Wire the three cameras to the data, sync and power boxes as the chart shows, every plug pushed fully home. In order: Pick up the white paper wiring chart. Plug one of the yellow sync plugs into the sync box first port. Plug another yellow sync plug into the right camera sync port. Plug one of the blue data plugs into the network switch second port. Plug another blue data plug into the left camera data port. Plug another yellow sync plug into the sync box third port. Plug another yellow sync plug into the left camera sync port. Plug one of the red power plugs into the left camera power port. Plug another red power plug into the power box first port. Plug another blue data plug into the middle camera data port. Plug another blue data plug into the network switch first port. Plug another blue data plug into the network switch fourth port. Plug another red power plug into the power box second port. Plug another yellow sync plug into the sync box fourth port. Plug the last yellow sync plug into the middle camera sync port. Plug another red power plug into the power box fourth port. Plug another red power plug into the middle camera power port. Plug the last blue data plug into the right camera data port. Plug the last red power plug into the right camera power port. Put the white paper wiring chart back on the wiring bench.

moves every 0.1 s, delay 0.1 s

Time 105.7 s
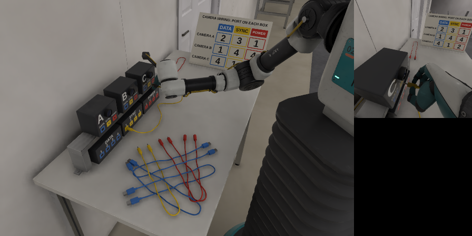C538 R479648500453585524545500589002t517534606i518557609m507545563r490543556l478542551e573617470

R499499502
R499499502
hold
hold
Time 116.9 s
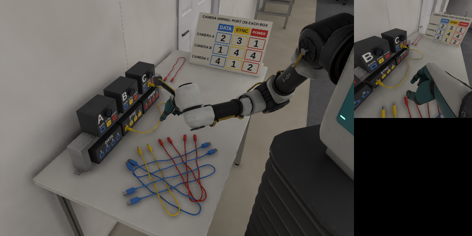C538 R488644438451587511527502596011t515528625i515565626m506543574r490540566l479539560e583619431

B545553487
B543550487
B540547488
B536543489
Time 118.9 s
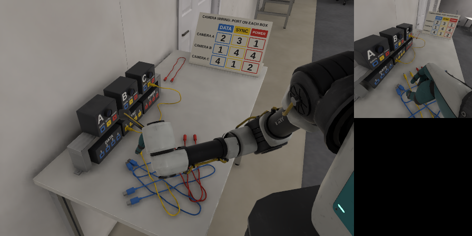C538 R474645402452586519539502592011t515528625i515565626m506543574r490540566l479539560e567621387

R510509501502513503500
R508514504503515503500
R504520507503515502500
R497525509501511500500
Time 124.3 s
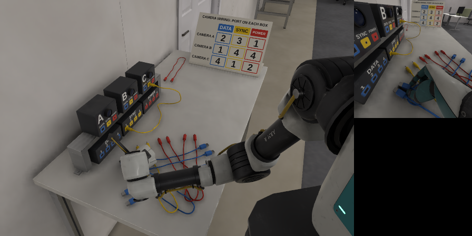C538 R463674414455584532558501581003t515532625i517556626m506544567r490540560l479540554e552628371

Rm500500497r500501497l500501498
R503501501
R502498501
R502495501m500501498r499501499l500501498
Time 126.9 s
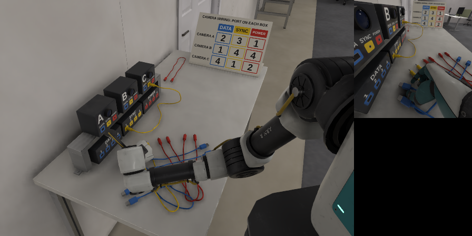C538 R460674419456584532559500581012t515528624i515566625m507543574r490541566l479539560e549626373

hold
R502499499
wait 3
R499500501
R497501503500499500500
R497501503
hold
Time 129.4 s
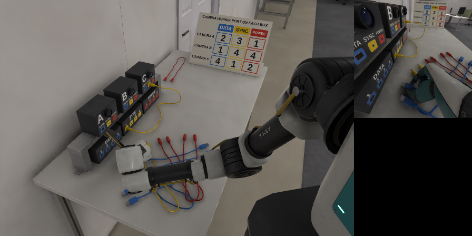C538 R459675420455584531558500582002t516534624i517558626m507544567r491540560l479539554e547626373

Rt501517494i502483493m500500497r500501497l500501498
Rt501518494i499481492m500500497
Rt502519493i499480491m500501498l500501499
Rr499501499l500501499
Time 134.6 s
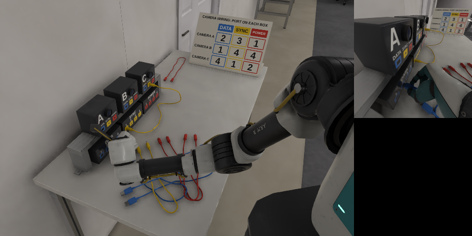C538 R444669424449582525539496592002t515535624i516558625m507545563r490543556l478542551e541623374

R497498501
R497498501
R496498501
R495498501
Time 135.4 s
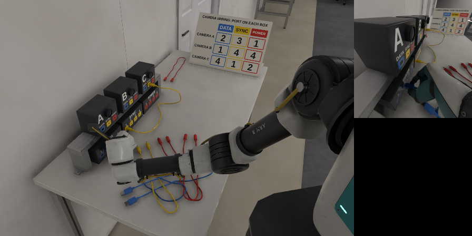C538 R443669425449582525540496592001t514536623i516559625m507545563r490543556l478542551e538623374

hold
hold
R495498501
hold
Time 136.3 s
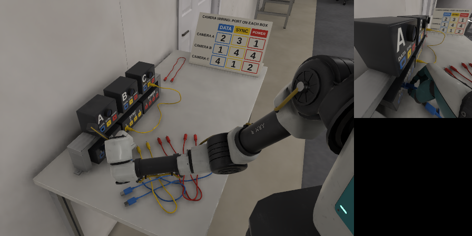C538 R442669425450583525540496592001t514536623i516559625m507545563r490543556l478542551e537622373

R501498500t507528487i507469484
R501498501t502510497i502488496
Rt499499500i500501500
Rt499497500i499503500
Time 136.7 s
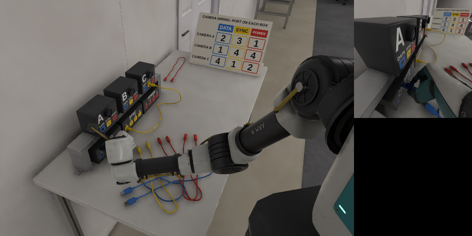C538 R442669425449582525539496592003t515535624i516559626m507545562r490543556l478542551e538623374

R501498500t500496500i500505500
hold
Ri500502500m500500501r500500501
Rm500500502r500498503l500499501
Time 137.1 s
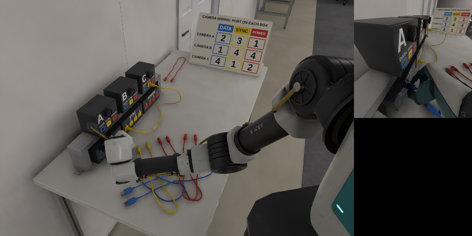C538 R442669425449582525539496592009t514531624i516564626m507545562r490543556l478542551e539623374

R504498499m500499507r500498506l501497504
R506494498t501499501m500499505r500499504l501498506
R509489497m499499507r500500503
R517484493m499500505r500500502l500500504
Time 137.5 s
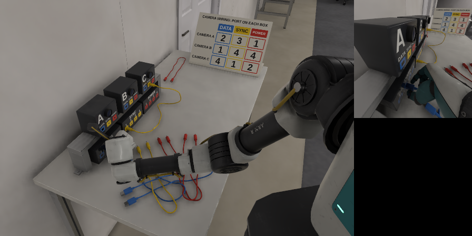C538 R443668425449582525539496592009t514530624i515564626m507544568r490541561l479539556e540623375

R523483490m500500505r500500502l500500502
R526486489m500500502r500500502
R524490491m500500502r500500502l501500501
R517495494r500500502
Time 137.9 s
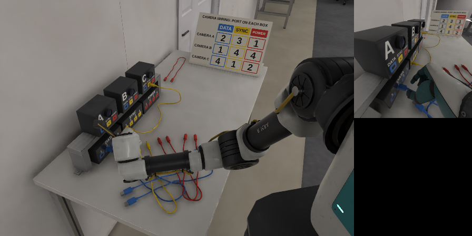C538 R452662421448582525539496592010t515529625i515564626m506543574r490541564l479539559e550623379

R509498497
Rr500500501
hold
R502499499
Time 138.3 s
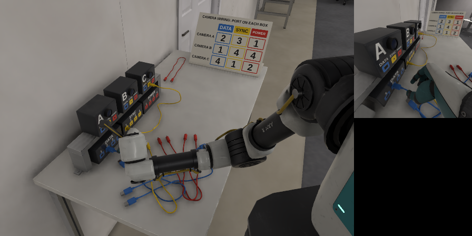C538 R453662420449582525539496592010t515529625i515564626m506543574r490541565l479539560e552623380

hold
hold
R505499494500504500500t500499500i500501500
R508499487499509500500
R511499480498514500500
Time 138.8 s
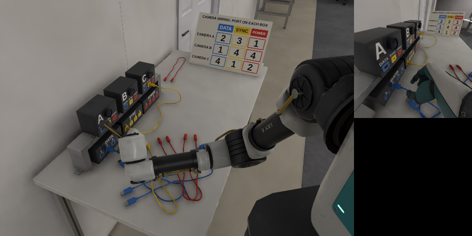C538 R454662419449582527542496591010t515529625i515565626m506543574r490541566l479539560e551625377

R512499477498516501500
R512499477498516500500
R512499479498515500500
R511499483498513500500
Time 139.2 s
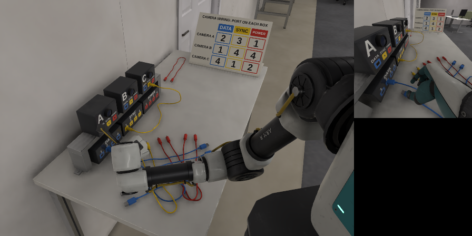C538 R459662409457583535562499579011t515529625i516565626m506543575r490541566l479539560e547628368

R510499486499510500500
R507500491499506499500
hold
hold
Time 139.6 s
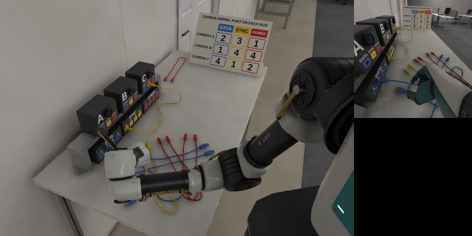C538 R461662406460584538569500572011t515529625i516565626m506543575r490541566l479539560e545628365

hold
hold
R495510507
R488520513
R487524515
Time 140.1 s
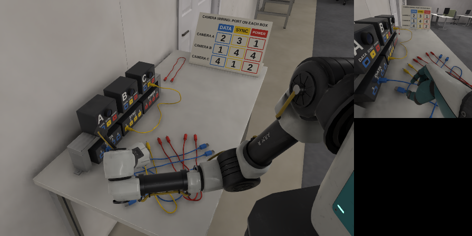C538 R459666408461584538569500572011t515529625i516565626m506543575r490541566l479539560e542628364

R490520512
R496515506
R501511502
R503507499
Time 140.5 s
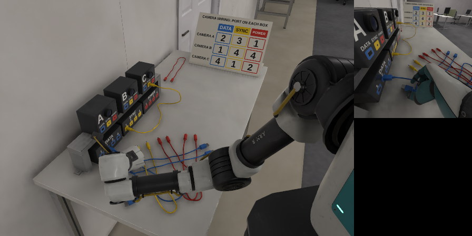C538 R455673411461584538569500572011t515529625i516565626m506543575r490541566l479539560e539627364

R503504499
R502502499i499500500
hold
hold
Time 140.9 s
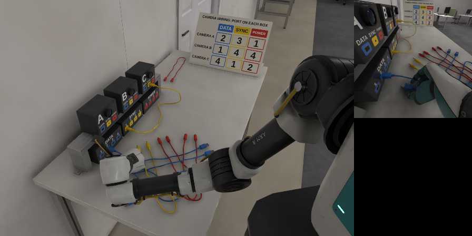C538 R455674411460584538569500572010t515529624i515565626m506543575r490541566l479539560e539627363

Rt500505500i501494500
hold
Rt500505500i501494500
Rt499506500i500494500
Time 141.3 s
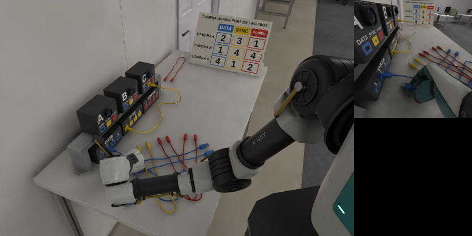C538 R455674411460584537569500573005t516532625i516560626m506543575r490541566l479539560e538627363

Rt500506498i501494498m500500499
Rt500513496i502487495m500500497r500500498l500500498
Rt501520492i503481491r500500497
Rt501521492i503480492m500500497l500500497
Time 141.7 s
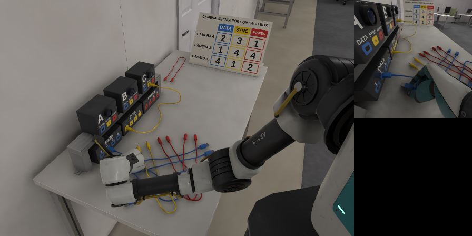C538 R455674411460584537569500573003t516533625i516558625m506544572r490541564l479539558e538627363

Rt501521492m500500497r500500497
Rm500500497r500500497l501500498
Rt501520493m500500497l501501498
Rm500500497r500500497l501501498
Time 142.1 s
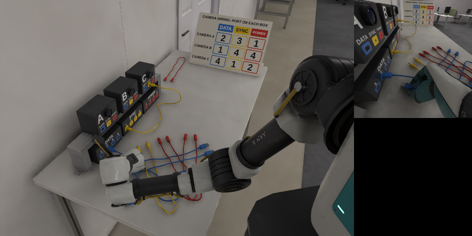C538 R455675411460584537569500572002t516534624i516558625m506544568r490540560l479540555e538627363

hold
Rm500500497r500501497l500500498
hold
Rm500500497l500500498
R502497500r499501499l500501498
R502494500
R502487500t500517494i503483493m500501498r499501499
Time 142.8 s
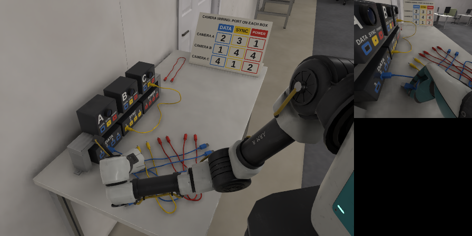C538 R455674411461584537569500572003t515534624i516558625m507544564r490542557l479541551e539627363

R502478499t500511497i502488496r500501499l500501499
R503467500501498501500t501509498i502490497
R505454502501497501500
R509448505501493501500t501510497
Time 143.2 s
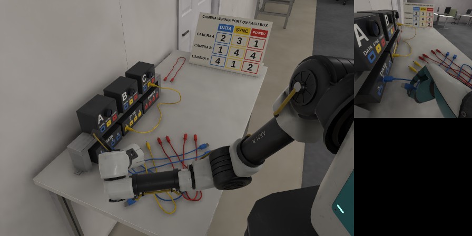C538 R456662411459583537567500574004t515533625i516558626m507545562r490543556l478542550e541626367

R514448507501487501500t501512496i501488496
R516456510501482500500t502514495i502486495
R513463513500481500500t502516495i503484494
R501476514499484499500t502518494i503482493
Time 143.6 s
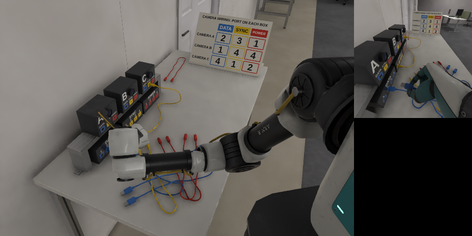C538 R460646414453583530553500585003t515533624i516558626m507545562r490543556l478542550e552621384

R486491515500490499500t501511497i501488496
R477501514500495499500t501509498i501490497
R477506511
R485505507t502512497i502488496
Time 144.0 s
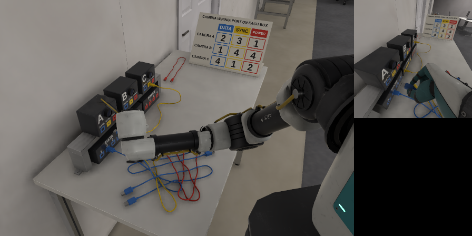C538 R452644420451584523541500591004t515533625i516558626m507545562r490543556l478542550e548618388

R495502503t502515496i502486495
Rt501510497i501490496
hold
hold
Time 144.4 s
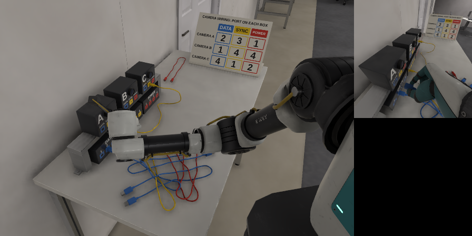C538 R450644420451584522541500591004t515533625i516558626m507545562r490543556l478542550e546618386

hold
hold
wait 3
R503499501
R499499503498500499500
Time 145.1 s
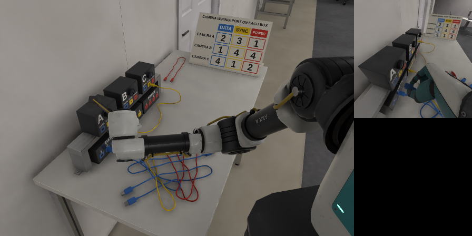C538 R450644420451584523541500591004t515533625i516558625m507545562r490543556l478542550e546618386

R495498505496500497500
R493497505
R494498504498501499500
R497499503
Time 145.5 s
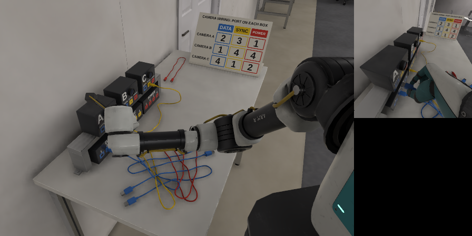C538 R447644422453586519541502591004t515533625i516558625m507545562r490543556l478542550e542617386

R498498502
R500499502
R499499502
R499499502
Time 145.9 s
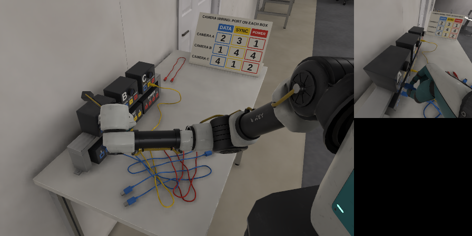C538 R446644423453586519542503591004t515533625i516558625m507545562r490543556l478542550e540617385

R499498502
hold
hold
Rt503513496i502489496
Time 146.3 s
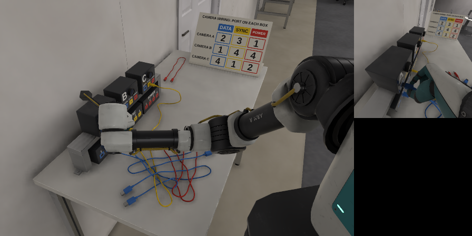C538 R445644423453586519542503591004t515533625i516558625m507545562r490543556l478542550e539616385

Rt502511497i501491497
R502499500
Ri502490497
Rt503513496i502488496
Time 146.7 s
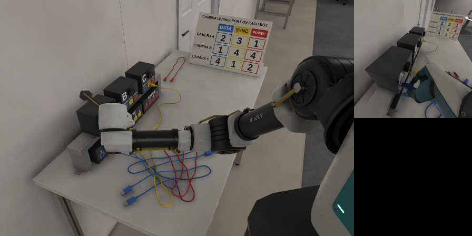C538 R445644423453586519542503591004t515533625i516558625m507545562r490543556l478542550e539616385

Rt503515495i503485495
Rt503517495i503483494
R502499501t503522492i503479491m500500501l500500501
Rt505533484i506468482r500500501
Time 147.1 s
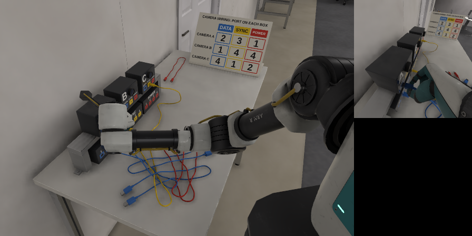C538 R445644423453586519542502591003t515534624i517558626m507545562r490543556l478542550e539616385

R501499501t506539479i508462477
R500498501t507540479i509462477
R499498501r500500499
R498498501i509462476
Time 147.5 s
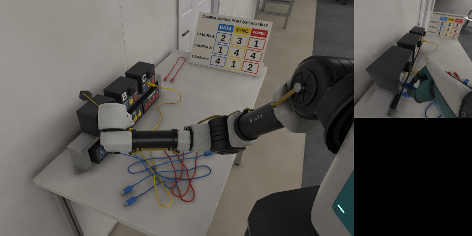C538 R444644423453586519542502591002t515535624i516558625m507545563r490543557l478542551e538616385

R497499502
R498499502
R497499501
R497498501
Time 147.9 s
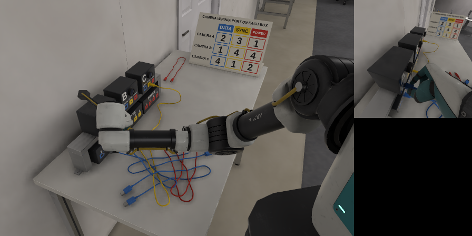C538 R443644424454587519542502591002t514535624i516558625m507545563r490543556l478542551e537616384

R496498501
R495499502
R495499502
hold
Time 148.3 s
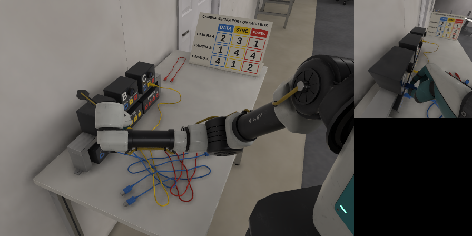C538 R442644424454587519542502591002t513535624i516558625m507545563r490543556l478542551e536616383

R498498501
hold
hold
R500499501
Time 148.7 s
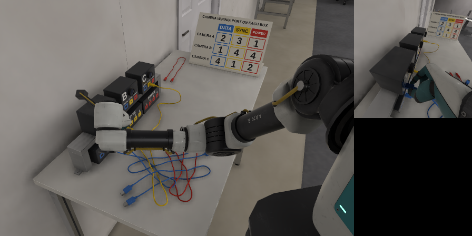C538 R442644424454587519542502591002t513535624i516558625m507545563r490543556l478542551e535616383

R502499501t508530486i507469484
R503499501t503511497i502489496
Rt500499500i500501500
Rt499497500i499503500
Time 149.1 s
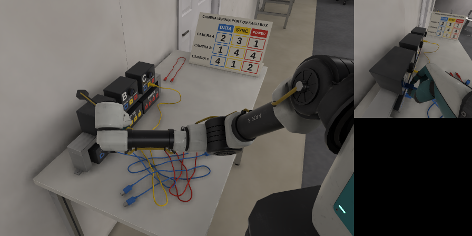C538 R442644424453586519542502591005t513533624i516560626m507545563r490543556l478542551e536616384

R502499500t500496500i500505500
Rt501495500i499505500m500498503r500500503l501498503
Rt502497500i500503500m500499503r500499504l500499503
Rt501499500m500499507r500498507l500499504
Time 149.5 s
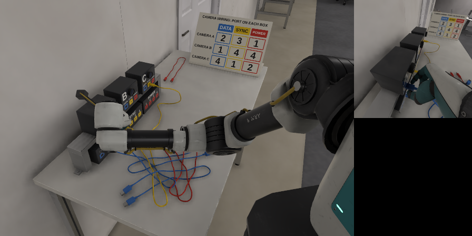C538 R442644424453586519542503591011t514529624i515565626m507544565r490542559l478541554e536616384

R504498500m500501505r500499504
R506494499m500500504r500501503
R509489498m500500502r500500502l500500502
R516483495m499500502
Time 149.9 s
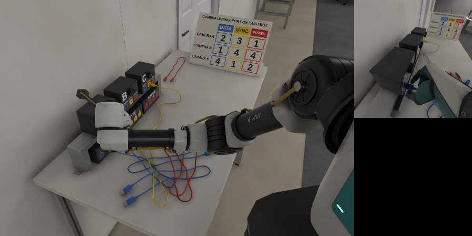C538 R443643424453586519542503591010t515529624i515565626m507544571r490542563l478540556e538616385

R523482492m499500502r500500502
R527484491m500500502r500499502l501499502
R525490492m500500502
R517495495m500500502l501499502
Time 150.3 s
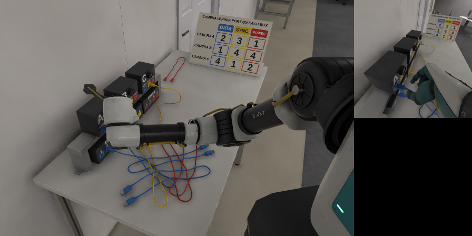C538 R452637420453586519542502591010t515529624i515565626m506543573r490540566l479539559e545614391

R510498498
hold
hold
hold
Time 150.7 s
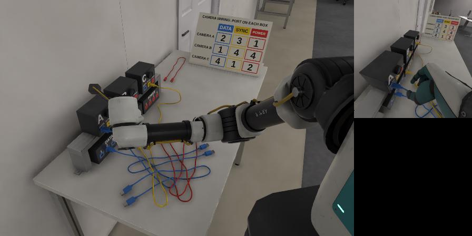C538 R453637420453586519542502591010t515529624i515565626m506543574r490540566l479539560e547613392

hold
R512499496
R521499492
R529498490
R532498490
